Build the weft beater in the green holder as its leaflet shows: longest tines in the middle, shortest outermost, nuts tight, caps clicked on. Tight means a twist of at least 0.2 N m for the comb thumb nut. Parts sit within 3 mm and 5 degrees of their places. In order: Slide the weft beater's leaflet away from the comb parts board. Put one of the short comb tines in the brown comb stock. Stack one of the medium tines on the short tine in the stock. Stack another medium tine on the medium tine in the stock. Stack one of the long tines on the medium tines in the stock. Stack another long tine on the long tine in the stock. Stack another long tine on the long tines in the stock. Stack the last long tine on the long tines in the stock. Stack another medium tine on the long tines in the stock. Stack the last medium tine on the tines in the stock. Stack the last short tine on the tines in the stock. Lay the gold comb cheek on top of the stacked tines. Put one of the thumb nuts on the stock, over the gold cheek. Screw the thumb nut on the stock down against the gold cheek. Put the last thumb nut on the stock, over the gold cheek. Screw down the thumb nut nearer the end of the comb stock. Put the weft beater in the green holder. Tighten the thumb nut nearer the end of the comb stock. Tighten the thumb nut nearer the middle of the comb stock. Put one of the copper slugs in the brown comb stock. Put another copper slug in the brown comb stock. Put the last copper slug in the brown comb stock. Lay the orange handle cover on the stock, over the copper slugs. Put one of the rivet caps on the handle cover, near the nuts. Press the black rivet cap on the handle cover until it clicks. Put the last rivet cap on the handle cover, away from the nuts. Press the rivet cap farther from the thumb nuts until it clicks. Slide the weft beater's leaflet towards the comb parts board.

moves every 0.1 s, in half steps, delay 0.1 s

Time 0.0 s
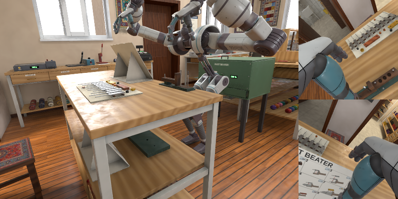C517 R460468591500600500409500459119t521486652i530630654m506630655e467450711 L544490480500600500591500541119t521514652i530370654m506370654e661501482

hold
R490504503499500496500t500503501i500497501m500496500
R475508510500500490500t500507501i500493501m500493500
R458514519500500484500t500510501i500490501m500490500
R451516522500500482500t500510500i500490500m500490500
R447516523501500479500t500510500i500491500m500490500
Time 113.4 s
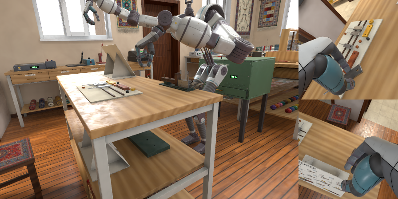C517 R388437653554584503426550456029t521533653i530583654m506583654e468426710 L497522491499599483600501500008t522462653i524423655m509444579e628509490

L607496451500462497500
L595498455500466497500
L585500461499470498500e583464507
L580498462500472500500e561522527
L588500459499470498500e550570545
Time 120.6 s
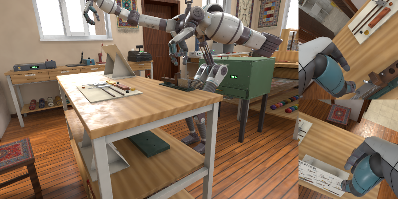C517 R388437653554584503426550456029t521533653i530583654m506583654e468426710 L538520471510597479590501545017t521468653i523416655m508446593e666504495

L409504518501538502500e442474470
L407502517503540503500e423522488
L400504520503542503500e406552500
L393504521503544503500e396548503
L387508523501546502500e389540504
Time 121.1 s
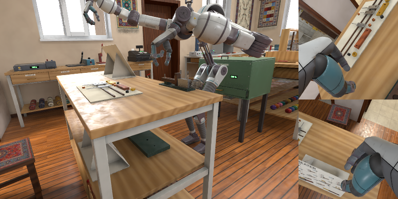C517 R388437653554584503426550456029t521533653i530583654m506583654e468426710 L513520475502598479599500511017t521468653i523416655m508446593e648503489

L380512524503550500500
L374516526503552500500
L373518525504552502500
L373522525501552502500
L374526524501552502500
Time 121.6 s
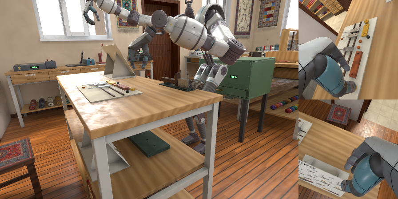C517 R388437653554584504426550456029t521533653i530583654m506583654e468426710 L485523481495598482596500471017t521468653i523416655m508446593e615511491

L373530525501552502500
L374534524501552502500
L377534524500550500500
L383534522500548500500
L396532519500542500500
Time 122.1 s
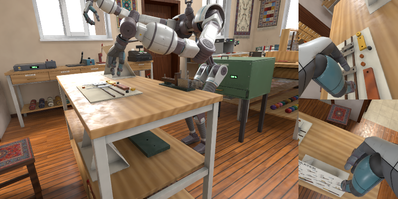C517 R388437653554584504426550456029t521533653i530583654m506583654e468426710 L449532488487599489569501428017t521468653i523416655m508446593e577509501

L416528515497534500500
L442520509497524500500
L463512505497516500500
L483506501
hold
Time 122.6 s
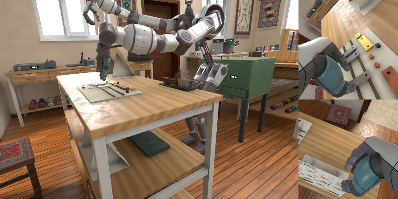C517 R388437653554584503426550456029t521533653i530583654m506583654e468426710 L432538491486599493549501413017t521468653i523416655m508446593e550496513

hold
hold
L503514497
L502526496
L503534495
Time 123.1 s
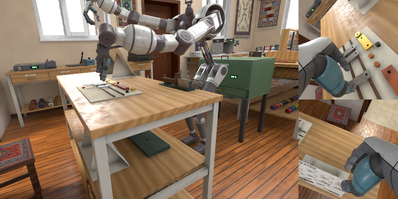C517 R388437653554584503426550456029t521533653i530583654m506583654e468426710 L432538491486599492549500413017t521468653i523416655m508446593e549495514

L502530496
L503526497
L500520500
L500518500
L500518500
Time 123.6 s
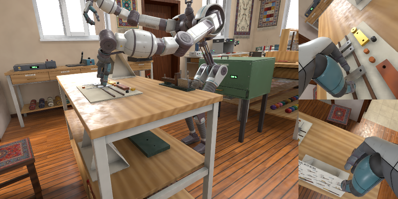C517 R388437653554584503426550456029t521533653i530583654m506583654e468426710 L432546490486599492549500413017t521468653i523416655m508446593e549498515

L500518500
L500514500
L500508500
hold
hold
hold
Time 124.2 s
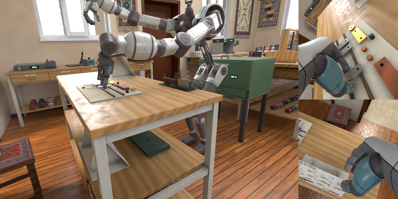C517 R388437653554584503426550456029t521533653i530583654m506583654e468426710 L432549490485599492549500413017t521468653i523416655m508446593e549499516

Lt500499500i500502500
Lt500496500i500505500
Lt500496500
Lt500496500i501506500
Lt500497500i501506500
Lt500497500
Lt500501500i501503499
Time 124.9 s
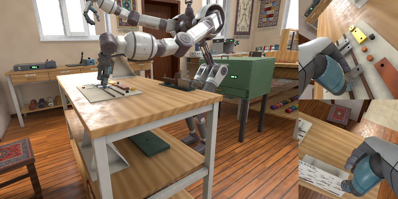C517 R388437653554584503426550456029t521533653i530583654m506583654e468426710 L432549490485599492549500413009t522463653i523420656m508446593e549499516

Lt500496499i501507498m500500499
Lt501490497i502512496m500500496
Lt501486496i502514496
Lm500500496
Lm500500496
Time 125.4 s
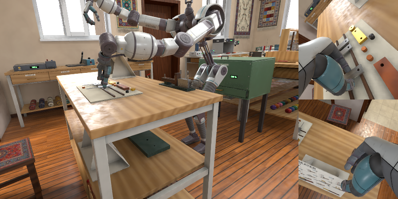C517 R388437653554584503426550456029t521533653i530583654m506583654e468426710 L432549490485599492549500413007t521462653i524423655m508446589e549499516

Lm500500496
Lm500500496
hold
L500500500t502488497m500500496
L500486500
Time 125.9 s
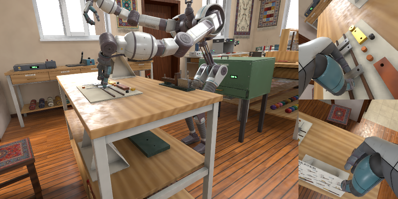C517 R388437653554584503426550456029t521533653i530583654m506583654e468426710 L432549490485599492549500413007t521462653i524423655m509446583e549499516

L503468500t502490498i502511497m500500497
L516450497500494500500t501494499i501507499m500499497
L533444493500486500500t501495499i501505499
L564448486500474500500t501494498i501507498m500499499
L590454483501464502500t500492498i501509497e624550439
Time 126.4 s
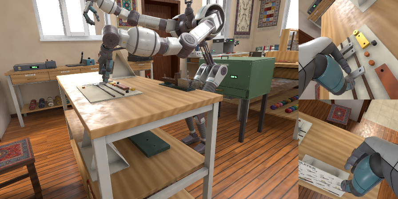C517 R388437653554584503426550456029t521533653i530583654m506583654e468426710 L437539489486599490555500417003t522459652i524426654m509445578e555500512

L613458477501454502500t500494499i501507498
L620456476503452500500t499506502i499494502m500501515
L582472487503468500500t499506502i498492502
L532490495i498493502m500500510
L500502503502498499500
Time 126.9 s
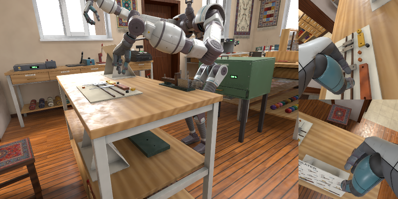C517 R389436653554584503426550456029t521533653i530583654m506583654e468426710 L461529485489598486579501439004t521460653i524425654m509446592e587510498

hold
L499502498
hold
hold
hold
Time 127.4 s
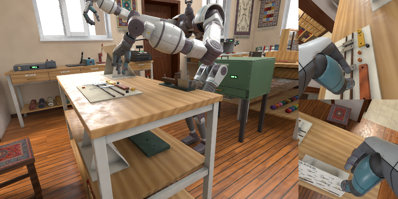C517 R388437653554584503426550456029t521533653i530583654m506583654e468426710 L460530485490599487580500439005t521460653i524424655m509446592e587511498

hold
L487504503500506500500t500501500i500499500
L474508503500512500500t500504500i499496500
L455514506500520500500t500507500i499492500
L441522507499528498500t500506500
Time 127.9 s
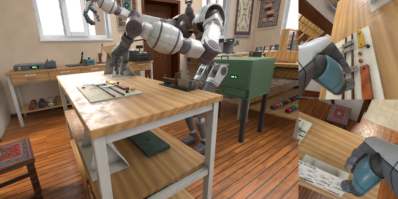C517 R388437653554584503426550456029t521533653i530583654m506583654e468426710 L457531485489599487576500435009t521463653i523421655m509446592e584510499

L430524509499532498500
L428524510500532500500i500499500
L437520508500528500500
L450516508499524498500
L465510505497516500500
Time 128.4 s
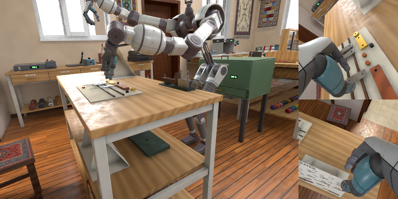C517 R388437653554584503426550456029t521533653i530583654m506583654e468426710 L440537487487599492556501417016t521467653i523416655m509446592e562502507

L478506505498510501500
L490502500
hold
hold
hold
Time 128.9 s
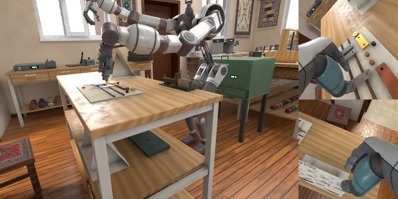C517 R388437653554584503426550456029t521533653i530583654m506583654e468426710 L436538488486599492550500414016t521467653i523416655m509446592e554497511

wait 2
L502518499
L504536499
L504542499
L504532499
L502526499
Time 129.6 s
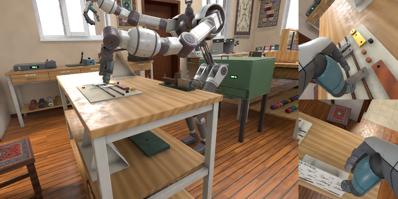C517 R388437653554584503426550456029t521533653i530583654m506583654e468426710 L437543488486599492551500414016t521467653i523416655m509446592e554500512

L500522500
L500520500
L500518500
L500512500
hold
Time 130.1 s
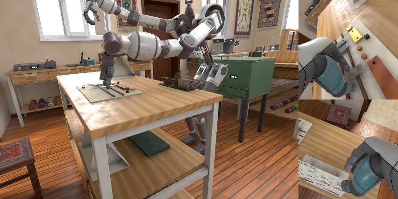C517 R388437653554584503426550456029t521533653i530583654m506583654e468426710 L437549488486599492551500414016t521467653i523416655m509446592e555502513

hold
Lt500497500i500503500
Lt500495500i500505500
L500504500499500498500
Lt500496500i501506500
Lt500497500
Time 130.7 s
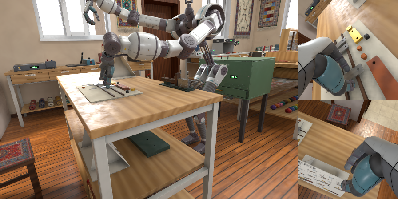C517 R388437653554584503426550456029t521533653i530583654m506583654e468426710 L437549488486599492551500414011t521463653i523419655m509446592e554502513

Li501505499
Lt501493498i502510497m500500497
Lt501488496i502514495m500501496
Lt501488496m500500496
L502504499t501487496i502514496m500500496
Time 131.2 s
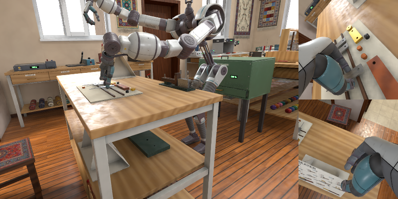C517 R388437653554584503426550456029t521533653i530583654m506583654e468426710 L437549488486599492551500414007t521462653i524422655m509446590e554502513

Lm500500496
Lm500500496
Lm500500496
L502494499
L502478499t502487497m500500496
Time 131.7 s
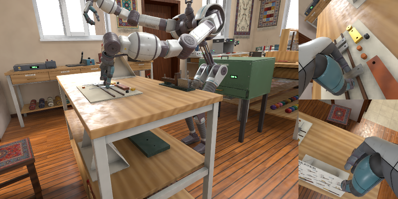C517 R388437653554584503426550456029t521533653i530583654m506583654e468426710 L437549488486599491551500414007t521461652i523422655m509446583e554502513

L509458498500496500500t502489498i502512497
L523444497500490500500t501493499i501507499m500499497
L548446492500480500500t501494499
L569454490500472500500t501492498i501508498e599532450
L587460486501464502500t501491497i501510497e617536447
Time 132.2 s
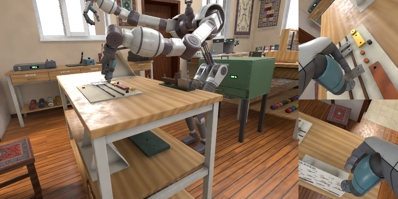C517 R388437653554584503426550456029t521533653i530583654m506583654e468426710 L440541487487599490555499416008t521462653i523422655m509445579e562503508

L594460482501460502500t501490497
L595462484503460500500t502489497i502511497
L595464484502460499500t502486496i502513496
L594468485502460499500
L594472485500460500500
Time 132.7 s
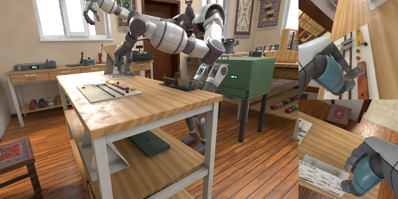C517 R388437653554584503426550456029t521533653i530583654m506583654e468426710 L463530483490599486579500439008t521462653i524423655m509445579e592510496

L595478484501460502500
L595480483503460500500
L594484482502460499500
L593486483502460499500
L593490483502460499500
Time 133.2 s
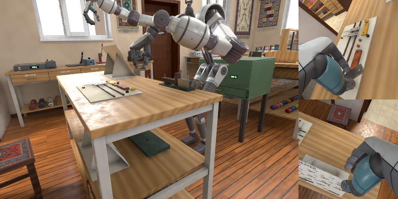C517 R388437653554584503426550456029t521533653i530583654m506583654e468426710 L487524479495599484596500471007t521461653i523423655m509445579e621510490

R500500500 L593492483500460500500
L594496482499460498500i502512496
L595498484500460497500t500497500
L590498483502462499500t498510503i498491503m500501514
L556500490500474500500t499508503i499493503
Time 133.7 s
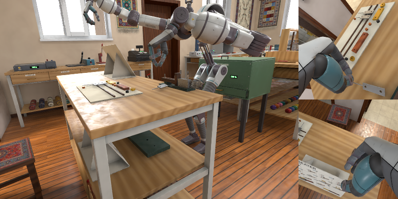C517 R388437653554584503426550456029t521533653i530583654m506583654e468426710 L514521474502599483599500511000t523451650i525434652m509445579e648501488

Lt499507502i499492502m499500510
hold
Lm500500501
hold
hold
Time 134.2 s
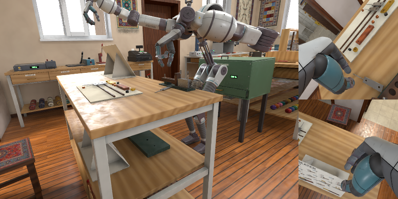C517 R388437653554584503426550456029t521533653i530583654m506583654e468426710 L521521473503599483597500522004t521459653i524424654m508446592e655497488

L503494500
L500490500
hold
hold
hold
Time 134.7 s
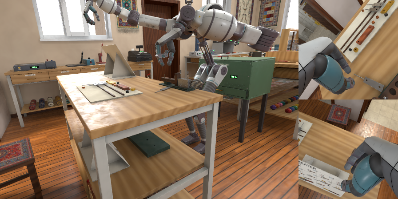C517 R388437653554584503426550456029t521533653i530583654m506583654e468426710 L521520473504598483598500522004t521459653i524424654m509446593e655496488

hold
Li500500501
Lt500506502i499492502
Lt499522504i498477503
Lt500535502i498465501
Lt501544497i499461497
Lt501532496i500474496
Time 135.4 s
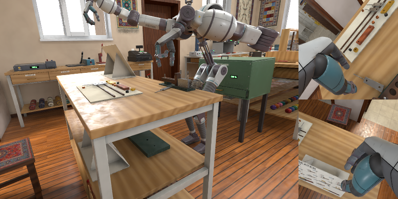C517 R388437653554584503426550456029t521533653i530583654m506583654e468426710 L521520473504599483598500522037t521480657i522400658m509446593e655496488

Li500484496
Lt500507498
hold
Lt500496501i500507502
L499502498501510502500t500492501i500511502
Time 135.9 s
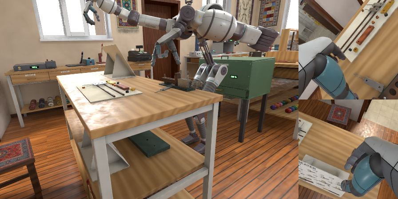C517 R388437653554584503426550456029t521533653i530583654m506583654e468426710 L521520473504599483598500522084t522513652i522371653m509446593e655496488

L497504497504522502500t500489501i500512501
L498510494508542501500t500489500i500511500
L495514491512558498500t500490500i500510500
L493516488514568499500t500490500i500510500e466514497
L490518488516572497500t500490500i500510494e443528497
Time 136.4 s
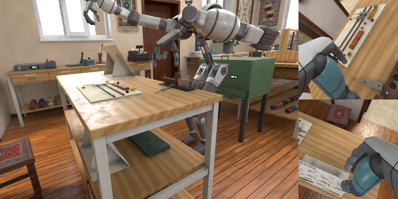C517 R388437653554584503426550456029t521533653i530583654m506583654e468426710 L521522472500599487600500495060t522498653i522389655m509446593e655495488

L490520490515570496500t500490496i501510489e426534499
L490518490513566494500t501490489i502509485
L492536494508550494500t502490483i503508486
L495560497505530496500t502493486i502509492
L500576500502512496500t501493491i501505497
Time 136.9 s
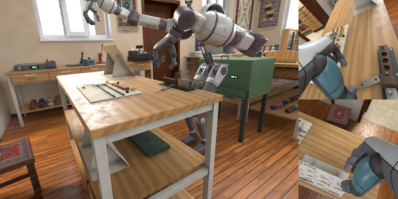C517 R388437653554584503426550456029t521533653i530583654m506583654e468426710 L518528470499600499581500441033t523480642i524407638m509446593e639502488

L501572502t500495496i500503500
L501558502i500503500
L500542500500500500500
L499522498t500498500
L500508500t500495500i500501500
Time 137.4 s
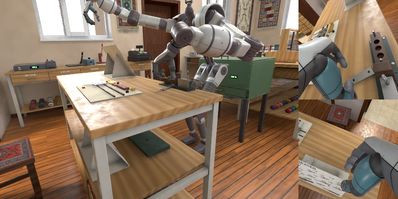C517 R388437653554584503426550456029t521533653i530583654m506583654e468426710 L518543470500600500578500437023t524473633i525414635m509446593e638509490

Lt500498499i500502499
Lt500500499i500501500
Lt500500501
L504512505t500498500i500502500m500500499
L506526511t500500501i500499500m499500500
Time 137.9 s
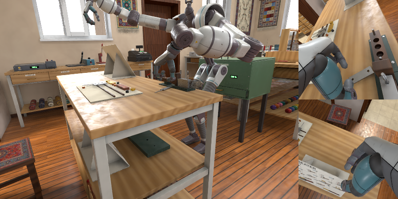C517 R388437653554584503426550456029t521533653i530583654m506583654e468426710 L518545470500600500578500437019t524470633i525416635m509446593e638509491

L509538514498500501500t500499500i500499500
L509540514m500500501
L507536512
L502526506
L500520500
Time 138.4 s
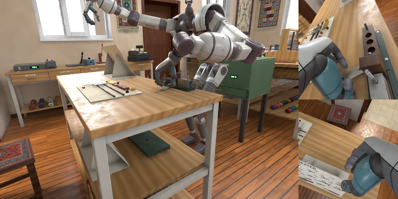C517 R388437653554584503426550456029t521533653i530583654m506583654e468426710 L520553473500600500578500437017t524469633i526415635m508446593e641512492

L500516500
L500512500
hold
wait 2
L500498500t500499500
L500496500t500495500i500504501
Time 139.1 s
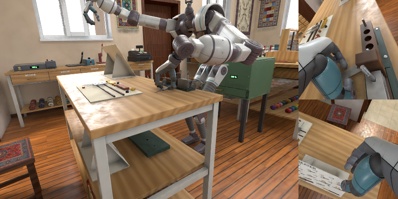C517 R388437653554584503426550456029t521533653i530583654m506583654e468426710 L520557473500600500578500437017t524468633i526415635m508446593e641513493

hold
Li501505500
Lt500498500i501506500
Li501506500
Lt500498500i501505500
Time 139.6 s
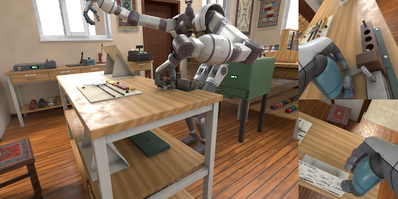C517 R388437653554584503426550456029t521533653i530583654m506583654e468426710 L520556473500600500578500437009t524463633i526422636m508446593e641513493

Lt500498500i500499500
Lt500499498i500503498m500500499
Lt500496497i500506497m500500496
Lt500494497i501509496
Lt501493497m500500496
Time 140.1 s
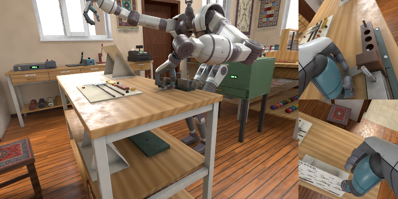C517 R388437653554584503426550456029t521533653i530583654m506583654e468426710 L520556473500600500578500437008t524463633i526424635m508446592e641513493

L500496500t501491497i502509496m500500496
L500482500m500500496
L500462500m500500496
L500434500m500500496
L500412500
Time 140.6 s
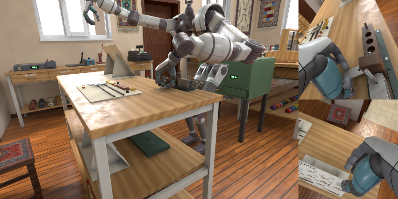C517 R388437653554584503426550456029t521533653i530583654m506583654e468426710 L520553473500600500578500437008t524463634i527425635m509446585e641512492

L500400500m500500496
L501402502
L506414498500492500500
L513432497502482499500m500499498
L526460494502466499500e556460493
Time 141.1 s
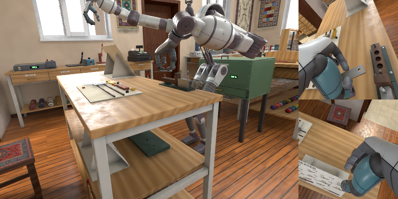C517 R388437653554584503426550456029t521533653i530583654m506583654e468426710 L520531473499600499578500437008t524463634i527425635m509446580e641503488

L538484492500452500500e584456498
L542496491500446500500e592466507
L540496493501446502500e572504521
L538494492501444502500e551550536
L544498490500438500500e547566544
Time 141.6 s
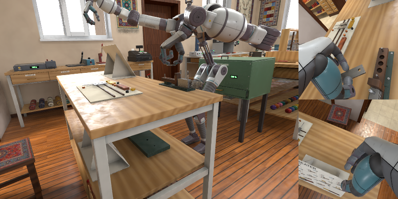C517 R388437653554584503426550456029t521533653i530583654m506583654e468426710 L528524472501600499595499469008t524463634i527425635m509445578e658496489

L549498488499432498500e550552542
L552496488499430498500
L551498489499432498500
L545502491499440498500
L533508493499452498500
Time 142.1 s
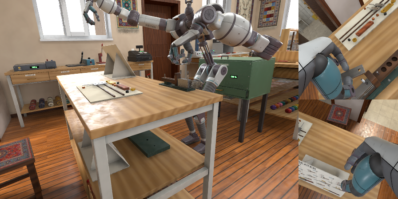C517 R388437653554584503426550456029t521533653i530583654m506583654e468426710 L541523469500600500595500532008t524463634i527425635m509445578e670509499

L519518495499470498500
L509522498499486498500
hold
hold
L500500500
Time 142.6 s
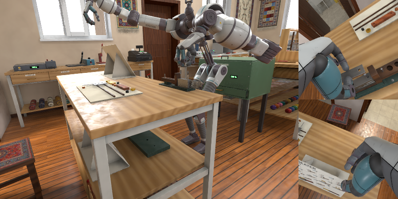C517 R388437653554584503426550456029t521533653i530583654m506583654e468426710 L546526467500600500584500555008t524463634i527425635m509445578e673514504

hold
hold
L497504500504498502500
L497510500507496505500
L499512498509494505500t502490496i501508497
L499508498507496505500
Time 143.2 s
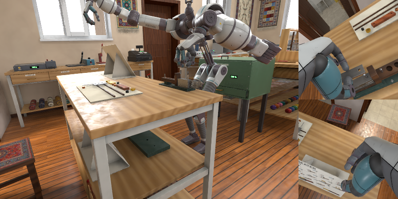C517 R388437653554584503426550456029t521533653i530583654m506583654e468426710 L546527468499600502583500555008t524463634i527425635m509445578e673515504

L499504498505498503500
hold
hold
hold
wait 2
L500500500501502502500
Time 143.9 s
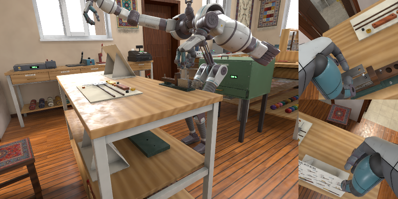C517 R388437653554584503426550456029t521533653i530583654m506583654e468426710 L546529467496600506582499557008t525463634i527425636m509445578e673517505

L500502500503504503500
hold
L502502499501502502500
L500500500501502502500
L500502500503504500500
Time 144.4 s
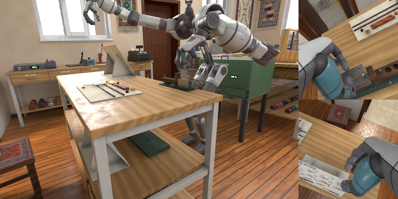C517 R388437653554584503426550456029t521533653i530583654m506583654e468426710 L546529467495600507583500555008t525463634i527425636m509445578e673518506

L500502500503504500500
L502502499501502502500
L500504500501502502500
L500508500
L500510500
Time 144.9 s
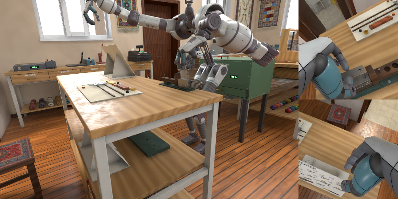C517 R388437653554584503426550456029t521533653i530583654m506583654e468426710 L546530467494599509585500553008t525463634i527425636m509445578e673518507

L500512500
L500512500
L500512500
L500510500
L500510500
